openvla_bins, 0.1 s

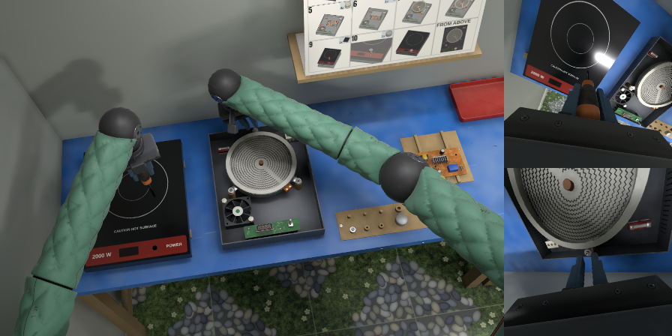R -3 -127 1559, 32 40 86, -94 27 22, 14. L -268 11 1327, 5 46 89, 91 -38 15, 29. Base. Camera 1415, -5 -46 -89

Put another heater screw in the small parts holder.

129 128 129 128 124 130 32 128 128 128 128 128 128 0 128 128 128
